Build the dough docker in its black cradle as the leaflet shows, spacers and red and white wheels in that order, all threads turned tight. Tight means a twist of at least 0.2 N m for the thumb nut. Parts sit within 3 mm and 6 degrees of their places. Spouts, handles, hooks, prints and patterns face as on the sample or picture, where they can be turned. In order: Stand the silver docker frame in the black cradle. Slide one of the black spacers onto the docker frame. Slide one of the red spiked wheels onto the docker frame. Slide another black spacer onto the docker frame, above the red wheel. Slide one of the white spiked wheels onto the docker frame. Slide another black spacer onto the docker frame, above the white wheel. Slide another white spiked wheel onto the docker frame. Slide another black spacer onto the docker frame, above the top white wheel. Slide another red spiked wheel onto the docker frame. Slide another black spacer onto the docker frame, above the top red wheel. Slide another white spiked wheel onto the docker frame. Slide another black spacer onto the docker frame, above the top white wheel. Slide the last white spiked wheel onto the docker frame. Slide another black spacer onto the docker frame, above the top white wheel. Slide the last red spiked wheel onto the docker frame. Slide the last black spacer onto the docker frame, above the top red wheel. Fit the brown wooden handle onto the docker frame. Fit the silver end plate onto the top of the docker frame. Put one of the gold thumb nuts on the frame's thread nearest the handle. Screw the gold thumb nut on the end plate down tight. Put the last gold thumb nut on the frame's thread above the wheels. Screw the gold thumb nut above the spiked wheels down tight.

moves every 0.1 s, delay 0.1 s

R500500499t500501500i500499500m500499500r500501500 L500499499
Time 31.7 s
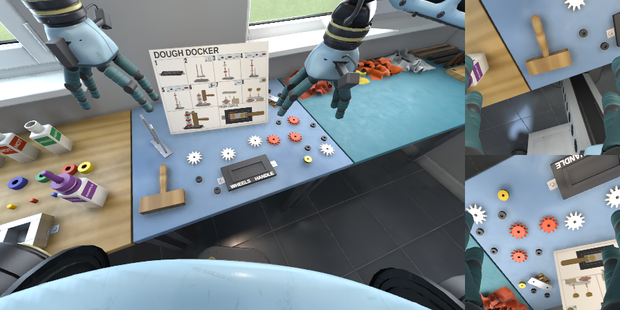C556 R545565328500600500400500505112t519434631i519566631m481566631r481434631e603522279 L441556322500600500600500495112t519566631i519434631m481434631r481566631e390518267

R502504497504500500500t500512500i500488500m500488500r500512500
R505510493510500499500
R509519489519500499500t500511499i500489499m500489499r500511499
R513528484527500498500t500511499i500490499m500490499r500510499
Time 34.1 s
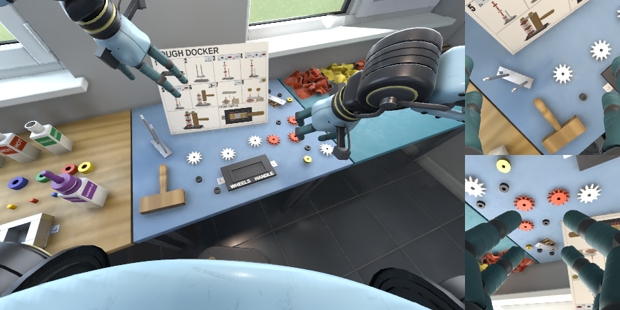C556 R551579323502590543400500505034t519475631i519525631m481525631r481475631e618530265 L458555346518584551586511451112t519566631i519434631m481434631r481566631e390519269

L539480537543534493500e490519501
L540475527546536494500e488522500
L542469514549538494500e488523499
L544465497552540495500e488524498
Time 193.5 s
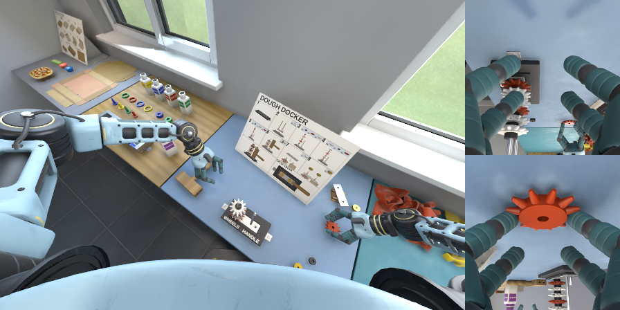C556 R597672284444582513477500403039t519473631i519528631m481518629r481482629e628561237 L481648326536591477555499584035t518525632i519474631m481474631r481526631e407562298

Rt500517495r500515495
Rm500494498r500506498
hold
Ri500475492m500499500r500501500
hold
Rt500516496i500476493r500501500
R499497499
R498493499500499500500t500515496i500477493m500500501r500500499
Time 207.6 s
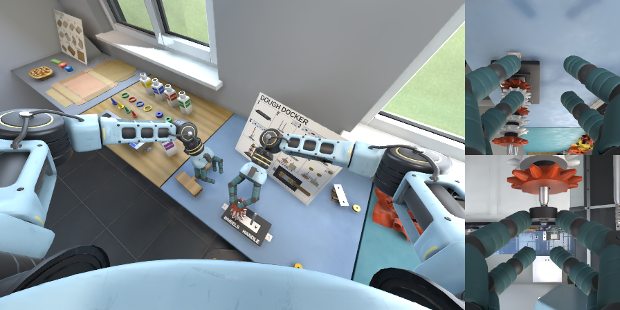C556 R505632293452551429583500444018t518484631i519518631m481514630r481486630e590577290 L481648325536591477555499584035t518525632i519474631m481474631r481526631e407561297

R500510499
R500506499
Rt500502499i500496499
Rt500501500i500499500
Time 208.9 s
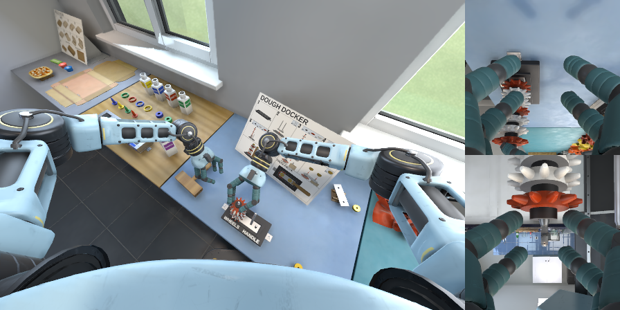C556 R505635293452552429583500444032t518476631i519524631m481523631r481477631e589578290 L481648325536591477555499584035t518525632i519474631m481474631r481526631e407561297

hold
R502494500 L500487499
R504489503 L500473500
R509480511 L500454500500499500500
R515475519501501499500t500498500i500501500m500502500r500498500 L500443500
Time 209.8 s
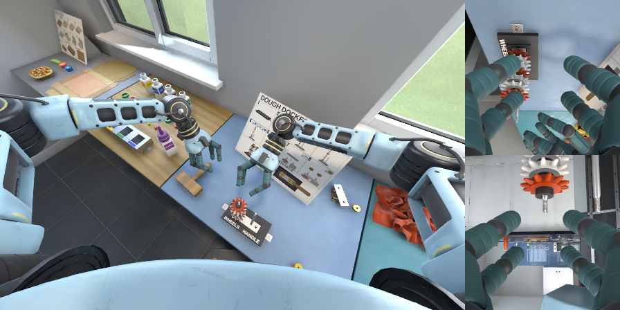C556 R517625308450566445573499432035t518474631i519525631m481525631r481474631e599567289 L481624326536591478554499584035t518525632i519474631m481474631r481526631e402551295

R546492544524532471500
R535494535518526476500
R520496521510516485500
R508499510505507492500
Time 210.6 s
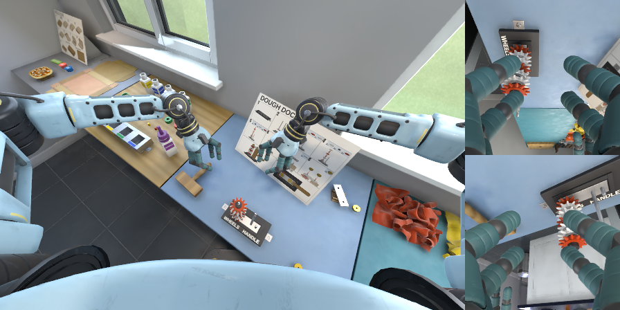C556 R530623324462591481545500411035t518474631i519525631m481525631r481474631e607555284 L480623326536591478554500584035t518525632i519474631m481474631r481526631e402551295

hold
hold
L501499499
hold
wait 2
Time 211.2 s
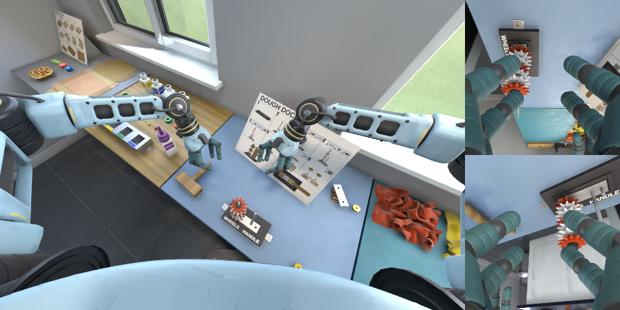C556 R530623324462591481546500411035t518474631i519525631m481525631r481474631e607555284 L481623326536591478554500584035t518525632i519474631m481474631r481526631e402551295

hold
B500504497
B499512492
B498520486
B497528480
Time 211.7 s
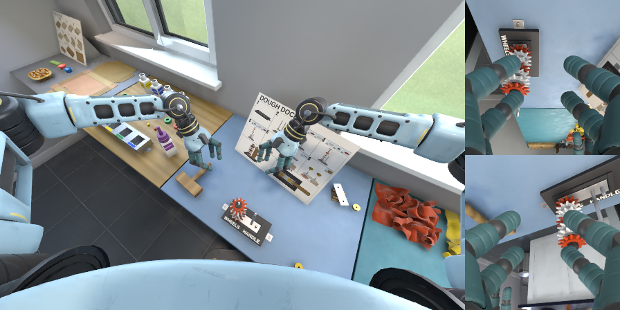C556 R530623324462590481546500411035t518474631i519525631m481525631r481474631e604555283 L480623326535591478554500584035t518525632i519474631m481474631r481526631e399551295

B496536475
B496542470
B496548466
B496553462
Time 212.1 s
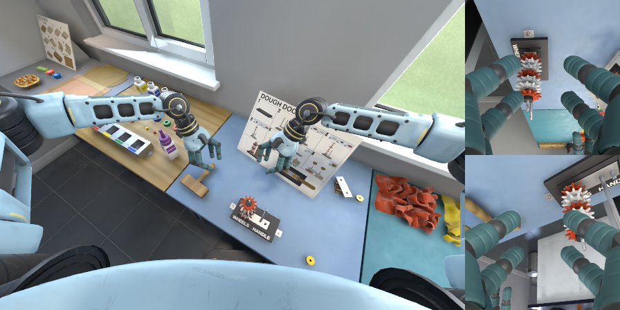C556 R530623324462591481546500411035t518474631i519525631m481525631r481474631e604555283 L480623326536591478554499584035t518525632i519474631m481474631r481526631e400551296

B496557459
B495560457
B495563455
B495564454
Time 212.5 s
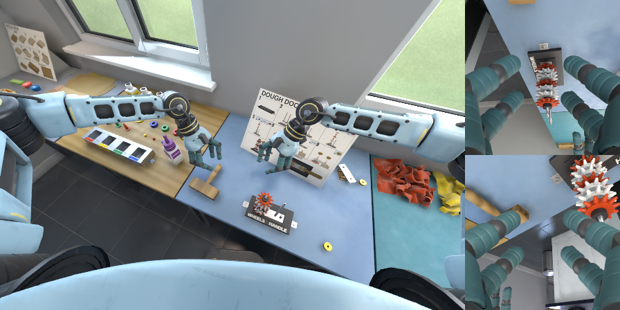C556 R530623324462591481546500411035t518474631i519525631m481525631r481474631e604555282 L481623326536591477554500584035t518525632i519474631m481474631r481526631e399551296

B496564455
R500500500 B496563456
B495561457
B495558458
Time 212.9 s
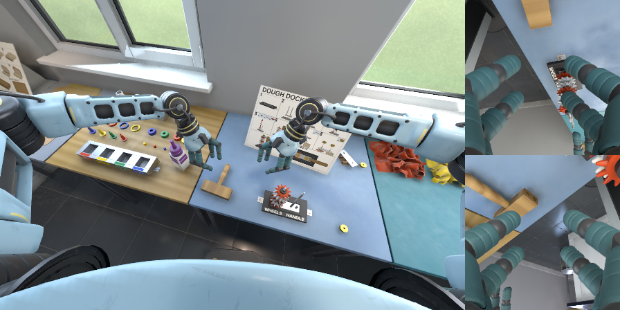C556 R531623324462591481546500411035t518474631i519525631m481525631r481474631e605555282 L481623326536591478554500584035t518525632i519474631m481474631r481526631e400551296

B496554461
B496549465
B496543470
B497536475
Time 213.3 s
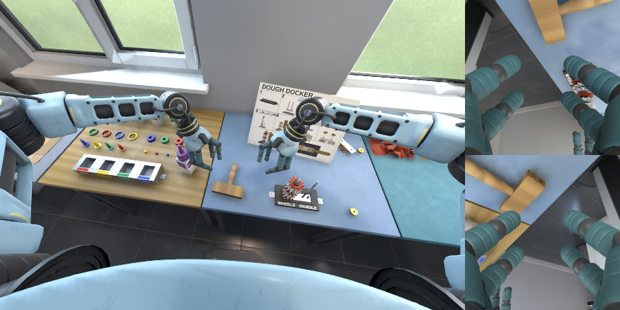C556 R531623324463591481546500411035t518474631i519525631m481525631r481474631e606555283 L481623326536591478554499584035t518525632i519474631m481474631r481526631e401551296

B498528480
B498521485
B498513490
hold
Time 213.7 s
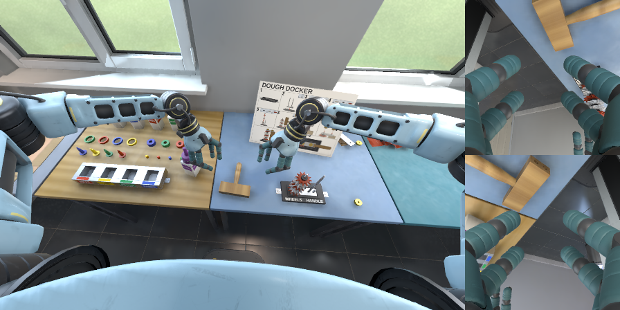C556 R531623324463591481546500411035t518474631i519525631m481525631r481474631e607555283 L481623326536591477554500584035t518525632i519474631m481474631r481526631e403551295

hold
hold
hold
hold
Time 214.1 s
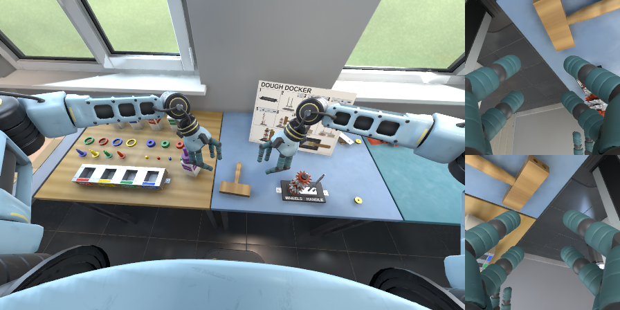C556 R530623324462591481546500411035t518474631i519525631m481525631r481474631e606555284 L481623326536591478554500584035t518525632i519474631m481474631r481526631e401551295

hold
hold
hold
hold
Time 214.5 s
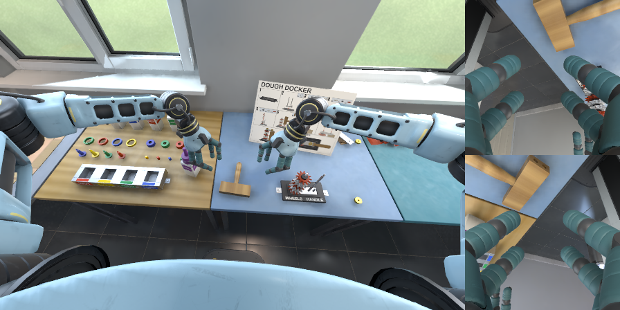C556 R531623324462591481546500411035t518474631i519525631m481525631r481474631e607555284 L481623326536591478554499584035t518525632i519474631m481474631r481526631e402551295

L500500489
L499500478
L497500463
L496499453
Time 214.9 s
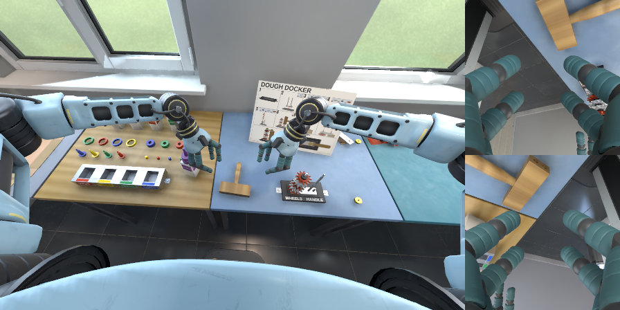C556 R531623324462591481546500411035t518474631i519525631m481525631r481474631e607555284 L481623322536591478554499584035t518525632i519474631m481474631r481526631e399550292

L496499454
L497499463
L499500477
L500500489
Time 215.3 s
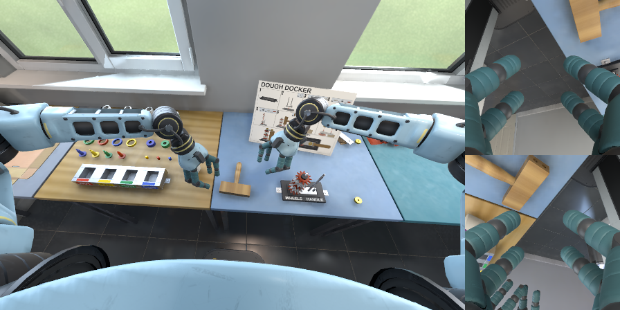C556 R531623324462591481546500411035t518474631i519525631m481525631r481474631e607555284 L480623308536591478554499584035t518525632i519474631m481474631r481526631e394550288

hold
hold
hold
hold
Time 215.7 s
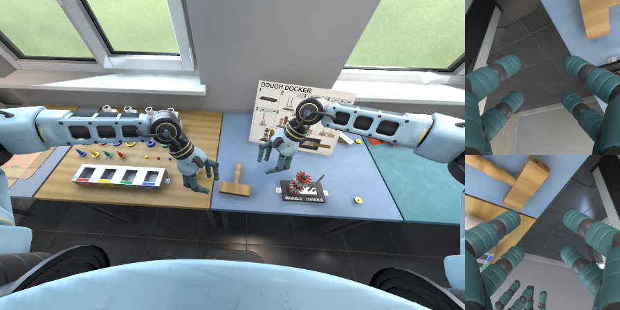C556 R531623324462591481546500411035t518474631i519525631m481525631r481474631e607555284 L480623306536591478554500584035t518525632i519474631m481474631r481526631e394550288

R496499499499502501500
R488500499497506504500
R475500500494512509500e494505505
R461500501490519514500e490507508
R449498504485528518500e489508509
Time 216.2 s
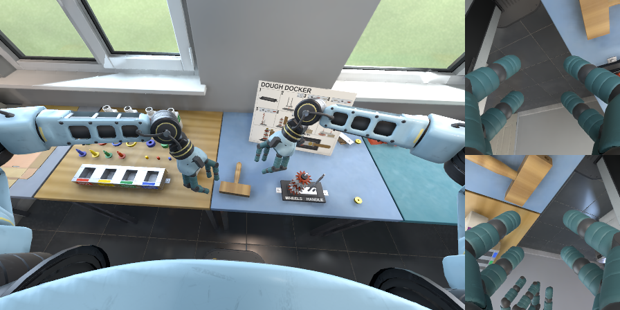C556 R525623324455587480537498407035t518474631i519525631m481525631r481474631e605556286 L480623306536591478554500584035t518525632i519474631m481474631r481526631e394550288

R439496509479537522500e485511512 Le501499502
R432495517473546525500e481515513
R431494527466554527500e478518513
R436498538459562527500e475522513
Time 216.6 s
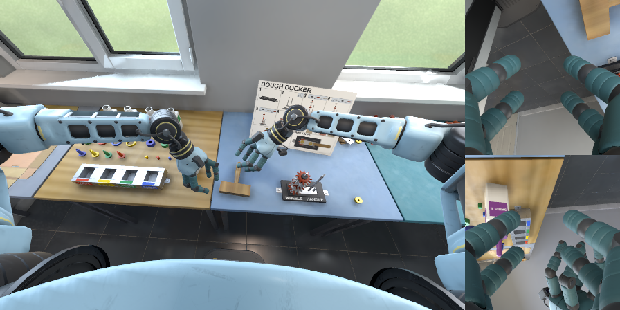C556 R503621328427567486496476403035t518474631i519525631m481525631r481474631e598560290 L480623306536591478554500584035t518525632i519474631m481474631r481526631e394549288

R447507549452569527500e472525512
R462522557446575526500e469527511
R480540558441580524500
R501562551439584521500
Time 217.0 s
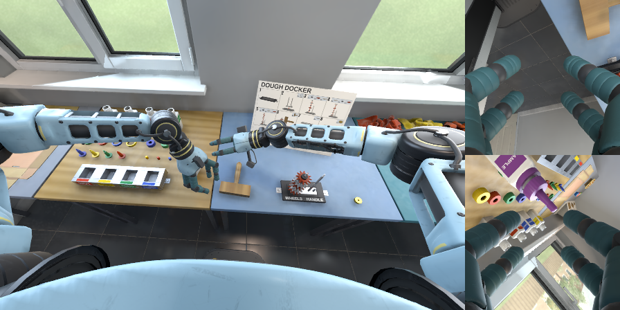C556 R484625346413544523450423461035t518474631i519525631m481525631r481474631e588569294 L480623306536591478554500584035t518525632i519474631m481474631r481526631e394549288

R520579535438589518500
R532585515437591516500e462530501
R532573495437590518500e463525500
R518548481438584523500e467518500
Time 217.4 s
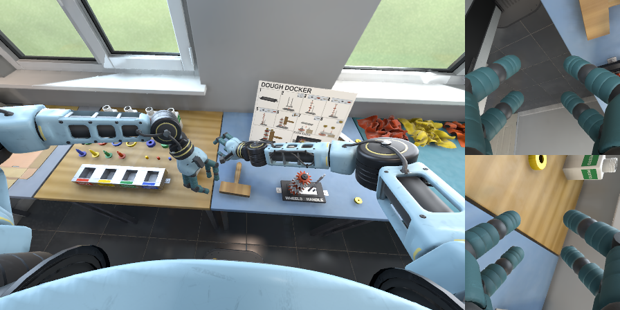C556 R490651359450563560487427567035t518474631i519525631m481525631r481474631e575579295 L480623306536591478554500584035t518525632i519474631m481474631r481526631e394549288

R499523472440578529500e473513499
R483504467442570531500e478509499
R472492462444563530500e480508499
R467484459446555526500e482506499
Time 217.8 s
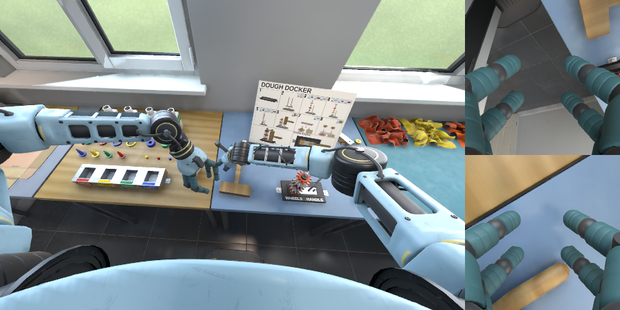C556 R490660350472589536572495569035t518474631i519525631m481525631r481474631e567583294 L480623306536591478554499584035t518525632i519474631m481474631r481526631e394549288

R472481461448550520500e483503500
R496489471455545505500e484497503
R532503490470536486500e487489506
R559512509487525473500e491484508
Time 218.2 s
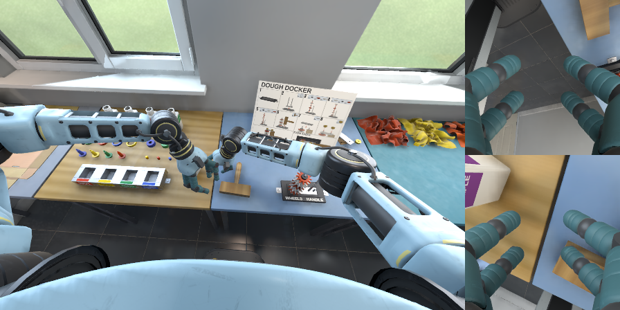C556 R484656337467594499594533505035t518474631i519525631m481525631r481474631e563583295 L480623306536591478554499584035t518525632i519474631m481474631r481526631e394549288

R565512518499515471500e494484508
R553507518503508477500
R533502512503504486500
R516500506
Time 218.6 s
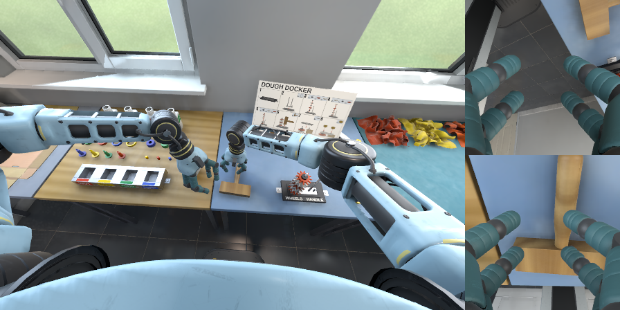C556 R504660342496600498599504486035t518474631i519525631m481525631r481474631e562578297 L480623306536591478554500584035t518525632i519474631m481474631r481526631e394549288

hold
hold
R502499500501499499500
hold
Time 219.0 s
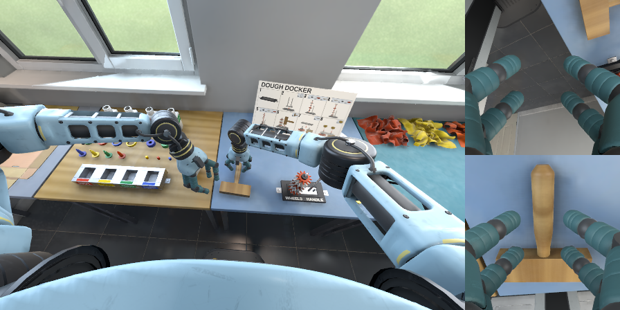C556 R506660343499600499599501485035t518474631i519525631m481525631r481474631e562578297 L480623306536591478554499584035t518525632i519474631m481474631r481526631e394549288

R501502499t500498500i500503500m500502500r500498500
R501508499
R501516499m500502500
R501524499
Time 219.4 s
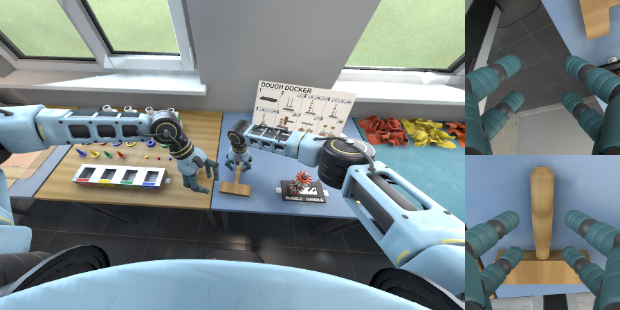C556 R506662344500600500599500485039t518472631i519527631m481527631r481473631e560579297 L480623306536591478554500584035t518525632i519474631m481474631r481526631e394549288

R502528499501500499500
R502527499
R501521499
R501513499
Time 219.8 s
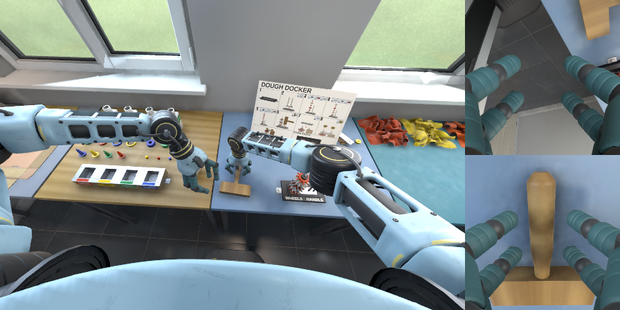C556 R506671344501600500599499485040t518472631i519528631m481527631r481472631e555584294 L480623306536591478554500584035t518525632i519474631m481474631r481526631e394549288

R501507499
R501503499
hold
hold
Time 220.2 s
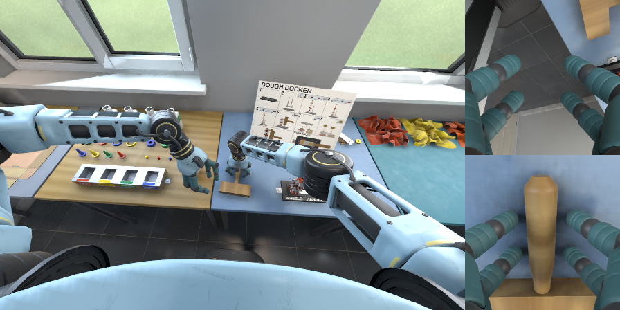C556 R506674344501600500599499486040t518472631i519528631m481527631r481472631e553585293 L480623306536591478554499584035t518525632i519474631m481474631r481526631e394549288

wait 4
R502499499
hold
hold
hold
Rt500512500i500489500m500489500r500511500
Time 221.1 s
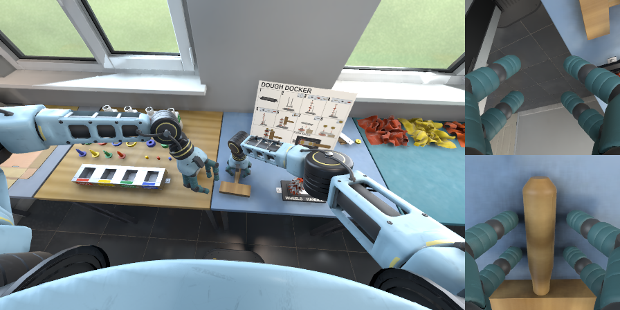C556 R507674344501600501599499486040t518472631i519528631m481527631r481472631e554585293 L480623306536591478554500584035t518525632i519474631m481474631r481526631e394549288

Rt500513500i500487500m500488500r500512500
Rt500512500i500487500m500488500r500512500
Rt500504498i500493498m500494498r500506498
Rt500509496i500485494m500486495r500513495
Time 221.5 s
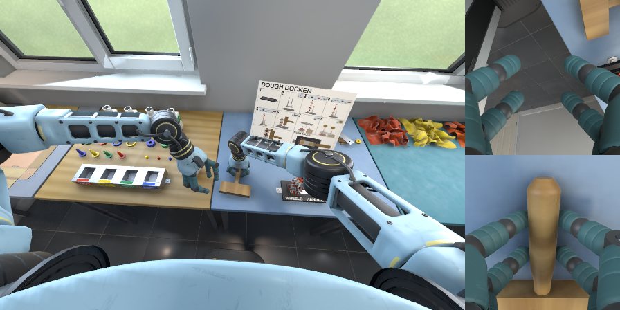C556 R507674344501600501599499486021t518482632i519520632m481519632r481481632e554585294 L480623306536591478554499584035t518525632i519474631m481474631r481526631e394549288

R501499498t500515492i500476488m500477489r500522489
R501498498t500517493i500475488m500476489r500524489
R501496498t500516493
R501492499i500476489
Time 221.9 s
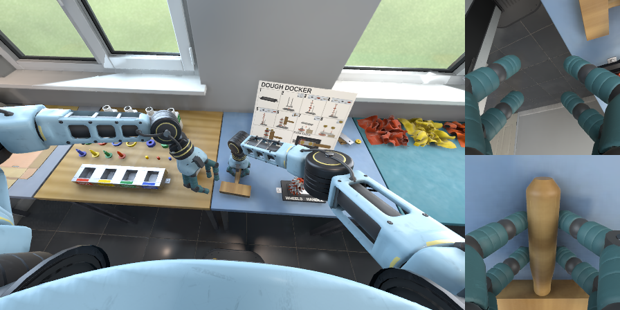C556 R507674344501600501599499486018t518483630i519518631m481517631r481482631e554585294 L480623306536591478554500584035t518525632i519474631m481474631r481526631e394549288

R501487499
R501483499t500515494
R501482498
R500485498
